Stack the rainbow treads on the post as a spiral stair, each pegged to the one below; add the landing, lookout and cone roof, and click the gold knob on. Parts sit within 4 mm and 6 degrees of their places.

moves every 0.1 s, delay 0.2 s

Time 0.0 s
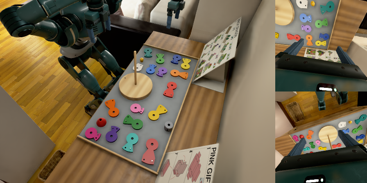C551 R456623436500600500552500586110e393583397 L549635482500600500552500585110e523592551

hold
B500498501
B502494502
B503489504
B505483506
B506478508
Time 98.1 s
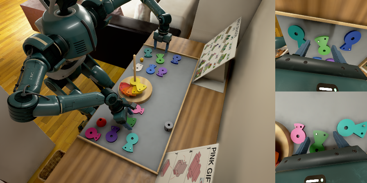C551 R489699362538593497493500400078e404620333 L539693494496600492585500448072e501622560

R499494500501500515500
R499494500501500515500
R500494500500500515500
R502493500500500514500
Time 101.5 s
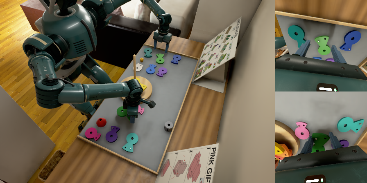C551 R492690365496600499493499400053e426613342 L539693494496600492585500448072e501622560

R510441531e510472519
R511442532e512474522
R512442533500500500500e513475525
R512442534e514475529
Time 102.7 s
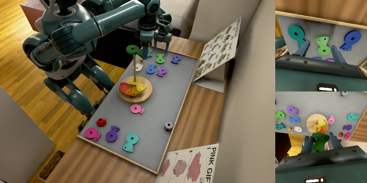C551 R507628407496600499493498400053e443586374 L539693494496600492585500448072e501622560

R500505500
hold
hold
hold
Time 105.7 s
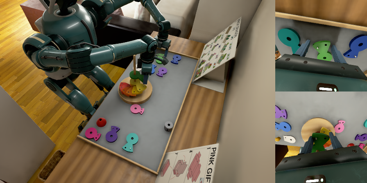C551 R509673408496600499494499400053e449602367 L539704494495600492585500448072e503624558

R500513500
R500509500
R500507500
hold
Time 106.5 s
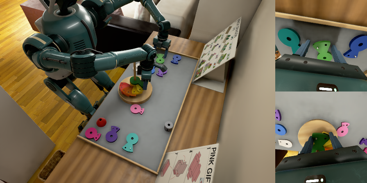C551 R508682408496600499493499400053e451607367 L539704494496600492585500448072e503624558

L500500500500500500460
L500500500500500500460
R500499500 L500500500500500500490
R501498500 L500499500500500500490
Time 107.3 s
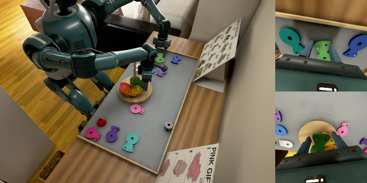C551 R510681408496600499493499400070e451607367 L539702494495600492585500448052e503624558

R499488466500507501500 L490452471500510500500e507481487
R490493454500515501500 L486448462500517500500e512477477
R483497445501526502500 L484448457500525500500e514475470
R480500441501536502500 L483449455500532501500
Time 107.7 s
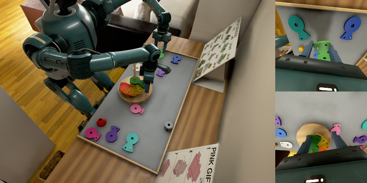C551 R510676397495600500485499401070e449605364 L535684485495600492579499439052e504619556

R479504440501541502500e468498471 L484450455500535501500
R478507441502542503500e468501474 L484451454500536500500
R479510441503543502500e469505476 L483451454500536500500
R480513441503543502500e469510477 L482452453500535500500
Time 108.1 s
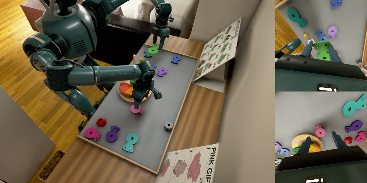C551 R501676372494600505435500424070e435605351 L528661465492600496542500409052e509608541

R480515441502540501500e470518477 L483453452499535500500
R480517442502535501500e473521480 L483455451499535500500
R482518448502525501500e480516487 L482459449500532500500
R485518457500514500500 L481464448500527500500
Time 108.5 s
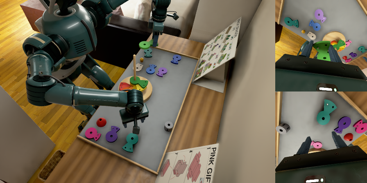C551 R492682346498599513403501476070e421609341 L520640445491600501488500401052e511597520

R490517470500506500500 L482477450499518500500
R494515483 L484490454499510500500
R498511493 L489504467500504500500
R500507498499500500500 L494512481
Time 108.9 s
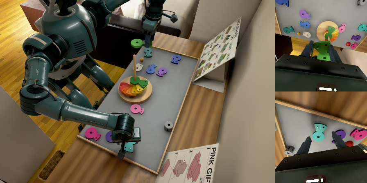C551 R486690329500599515400501496070e415616337 L511627423492600504455500411052e507591495

L498513493
L500509499
L500504500
hold
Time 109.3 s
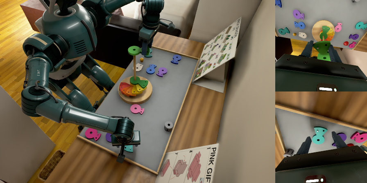C551 R486692328500599514400501496070e415617336 L508631415492600504453500412052e504593486

hold
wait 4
L500506501500501500500
L500512501
L500513500
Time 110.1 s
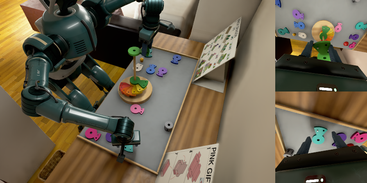C551 R486692328500599514400501496070e415617336 L508632415492600504453500412052e505593486

L500511499
L500511500
L500511500
L500507500
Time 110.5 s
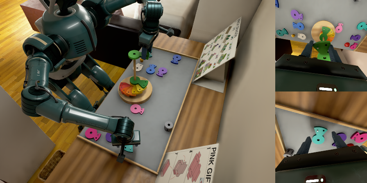C551 R486692328500599514400501496070e415617336 L508637415492600504452500412052e506595487

hold
hold
L500507500
L500516500
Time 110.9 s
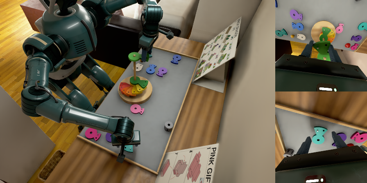C551 R486692328500599514400501496070e415617336 L509640415492600504452500412052e507596487

L500530500
L500543500500501500500
L500551500
L500552500e508520500
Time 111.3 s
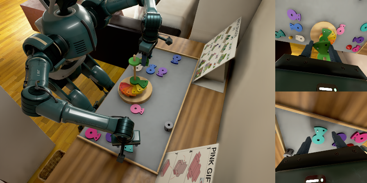C551 R486692328500599514400501496070e415617336 L508650415492600504452500412052e509599488

L499547500e506517499
L500540500
L500528500
L500517500
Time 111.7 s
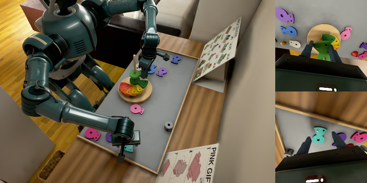C551 R486692328500599514400501496070e415617336 L508671415492600504452500412052e512608488

L500511500
L500509500
hold
hold
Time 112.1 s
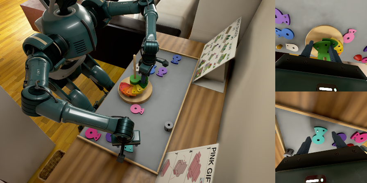C551 R486692328500599514400501496070e415617336 L508679415492600504452500413052e513613487

hold
L499501500500500499518
hold
hold
hold
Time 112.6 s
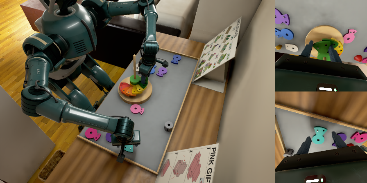C551 R486692328500599514400501496070e415617336 L508679415492600504452500413056e514613487

hold
hold
L502497499
L506493497
L509489499
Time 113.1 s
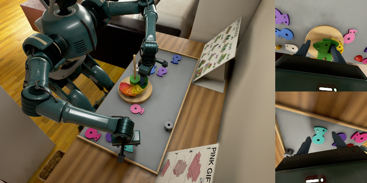C551 R486692328500599514400501496070e415617336 L508679415493600504452500413070e514613487

L511486505
L511486518500502500500
L508490535500505501500
L505495549500509501500
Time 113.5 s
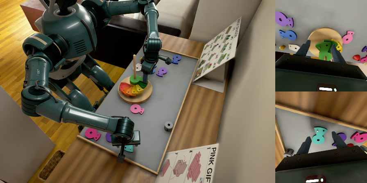C551 R486692328500599514400501496070e415617336 L512674416493600504451500413070e513612488

L504499559501514501500
L503502563501518501500
L502506565501520501500
L501511565501520500500e492506559
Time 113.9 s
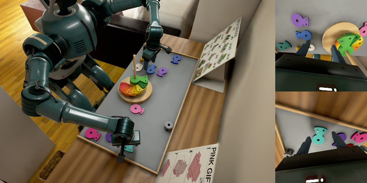C551 R486692328500599514400501496070e415617336 L515672439492600506437500422070e517610507

L501515564501520501500e488509556
R500500500 L501518562502520501500e485513554
L502521562502518501500e480515554
L502522557501514501500
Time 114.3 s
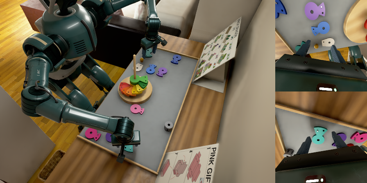C551 R486692328500599514400501496070e415617336 L516678467494599508417500444070e514613533

L501522549501509500500
L500520537501505500500
L500518523
L501514511
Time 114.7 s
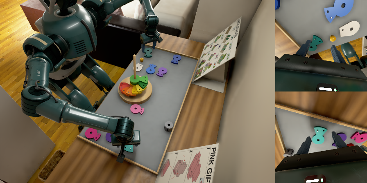C551 R486692328500599514400501496070e415617336 L517687490496599510408500461070e505621555

L501509504
L500505501
hold
hold
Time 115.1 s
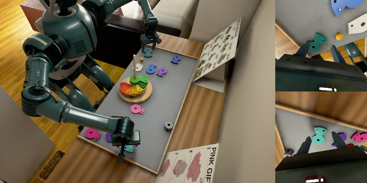C551 R486692328500599514400501496070e415617336 L517692494495599510408500462070e502624560

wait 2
L501505499
L501511499
L500519500
L500524500
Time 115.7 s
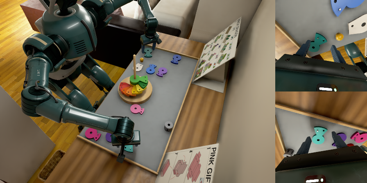C551 R486692328500599514400501496070e415617336 L518693494495599510408500462070e502624559

L500521500500500499500
L500514500
L499507500
L500502500
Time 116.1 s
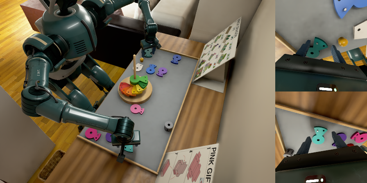C551 R486692328500599514400501496070e415617336 L518702494496599511408500461070e503627558

hold
hold
L500500500500500500460
L500500500500500500460
L500500500500500500460
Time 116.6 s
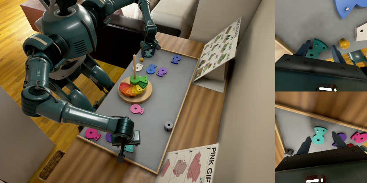C551 R486692328500599514400501496070e415617336 L518704494496599510408500461070e503627558

L500500500500500500460
L500500500500500500460
L500500500500500500490
L500496500500500500490
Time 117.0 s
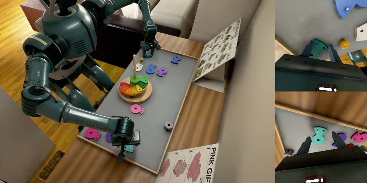C551 R486692328500599514400501496070e415617336 L518704494496599511408500461051e503627558

L500490500500500500490
L500480496e500491499
L499467490500498500500e502486496
L497457480500492501500
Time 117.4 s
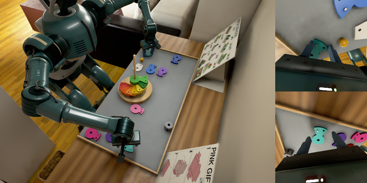C551 R486692328500599514400501496070e415617336 L518701494496599510408500461050e503627558

L496451469500482501500
L495448461500471500500
L494447458500461500500e513472469
L494448457500454500500e510469468
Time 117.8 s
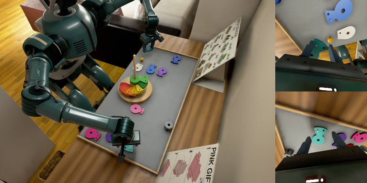C551 R486692328500599514400501496070e415617336 L516681483494599509417500444050e506620553

L494449456500451500500e507469467
L494450456500451500500e503469467
L495450455500451500500e499468466
L495451454499451500500e496468465
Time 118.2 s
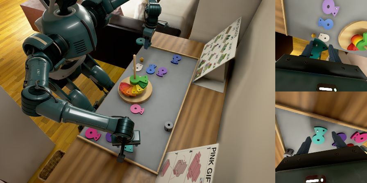C551 R486692328500599514400501496070e415617336 L513659465489599504472500404050e510607539

L495452452499450500500e493467463
L494456452500455501500e490468460
L494461451500463500500
L495471452499473500500
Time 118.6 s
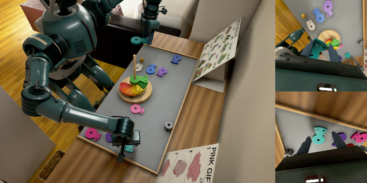C551 R486692328500599514400501496070e415617336 L510637444490599495545500410050e508593523

L495485455499484500500
L496500465500492500500
L498510479
L500513491
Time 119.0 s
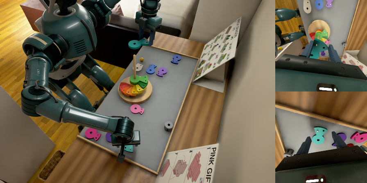C551 R486692328500599514400501496070e415617336 L507627424492599492572500431050e503583504

L500510497
L500506500
hold
L500501500
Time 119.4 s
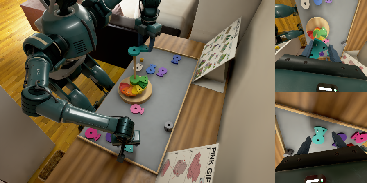C551 R486692328500599514400501496070e415617336 L507632420492599492573500432050e503585498

hold
hold
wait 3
L500505500500501500500
L500511500500502500500
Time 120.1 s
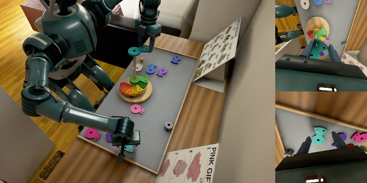C551 R486692328500599514400501496070e415617336 L507632420492599492573500432050e503585499

L500513500
L500511500
L500511500
L500511500
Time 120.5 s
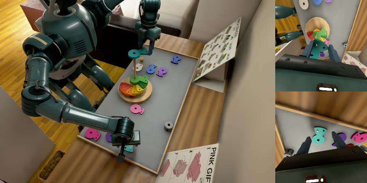C551 R486692328500599514400501496070e415617336 L507636420492599492572500431050e504586499

L500507500
hold
hold
R499505500500500500497 L500507500
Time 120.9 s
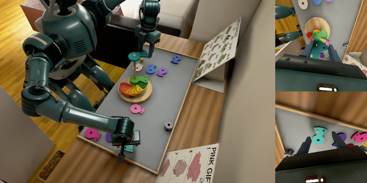C551 R486692328500599514400501496070e415617336 L507640420492599492572500431050e506588499

R499512501 L500516500
R499521501e501515498 L500529500
R500525500e502519498 L500540500
R500522499 L500547500500499500500
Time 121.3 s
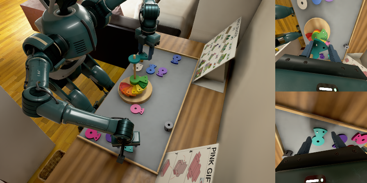C551 R486696328500599514400501496067e415618336 L507645420492599492572500431050e506589499

R500514500 L499549500
R500507500 L499545500
L500537500
R500500500 L500525500
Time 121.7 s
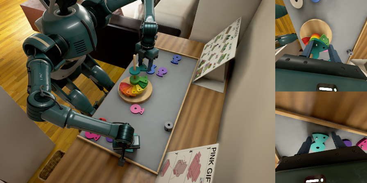C551 R486704328500599514400500496067e416624336 L507665420492599492573501431050e510596498

L499516500
L500510500
L500507500
L500504500
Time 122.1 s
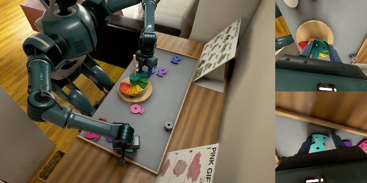C551 R486704328500599514400501496067e416624336 L507676420492599492573500431050e512601497

hold
hold
R500500500500500500460 L500501500500500500517
R500500500500500500460
R500500500500500500460
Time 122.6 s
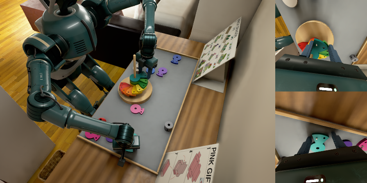C551 R486704328500599514400501496067e416624336 L507677420492599492573501431050e513602497

R500500500500500500460
R500500500500500500490
R500500500500500500490
R500496500500500500490 L501497501
